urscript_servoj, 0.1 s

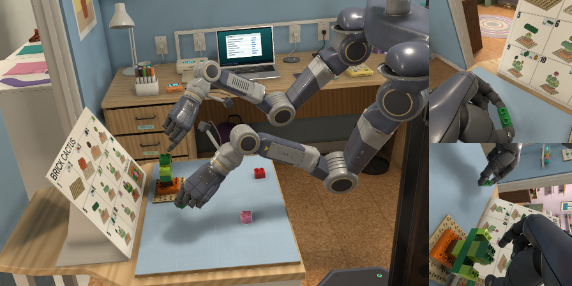R joints 0 54 -18 72 38 -77 -74, 659 -24 998, 59 -5 -81, 9 100 1, 30, tips 14 16 124, 15 77 125, 6 44 67, -10 42 59, -21 40 54. L joints -37 33 39 91 -30 -67 58, 628 167 919, 47 -34 -82, -59 -81 0, 16, tips 15 -24 124, 16 -65 125, 6 -45 63, -10 -43 56, -22 -41 51. Torso joints 570. Base. Camera 518 1197 1606, 1 -89 -45, -100 3 -8
servoj([0.0019, 0.9342, -0.3081, 1.2482, 0.6641, -1.3363, -1.2848]) # right
rq_move(177) # right
set_thumb([0.014, 0.016, 0.124]) # right
set_index([0.015, 0.077, 0.125]) # right
set_middle([0.006, 0.044, 0.067]) # right
set_ring([-0.010, 0.042, 0.059]) # right
set_little([-0.021, 0.040, 0.054]) # right
servoj([-0.6443, 0.5794, 0.6828, 1.5926, -0.5197, -1.1710, 1.0094]) # left
rq_move(211) # left
set_thumb([0.015, -0.024, 0.124]) # left
set_index([0.016, -0.065, 0.125]) # left
set_middle([0.006, -0.045, 0.063]) # left
set_ring([-0.010, -0.043, 0.056]) # left
set_little([-0.022, -0.041, 0.051]) # left
set_torso([0.570])
set_base([0.000, 0.000, 0.0000])

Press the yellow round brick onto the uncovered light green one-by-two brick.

servoj([0.0440, 0.8069, -0.3165, 1.4412, 0.5505, -1.3923, -1.1236]) # right
rq_move(173) # right
set_thumb([0.014, 0.014, 0.124]) # right
set_index([0.015, 0.078, 0.125]) # right
set_middle([0.006, 0.044, 0.073]) # right
set_ring([-0.010, 0.042, 0.063]) # right
set_little([-0.021, 0.040, 0.056]) # right
servoj([-0.6005, 0.6234, 0.6565, 1.5707, -0.3945, -1.1824, 0.8456]) # left
rq_move(252) # left
set_thumb([0.017, -0.036, 0.122]) # left
set_index([0.017, -0.055, 0.122]) # left
set_little([-0.021, -0.041, 0.052]) # left
set_base([0.000, 0.000, 0.0001])
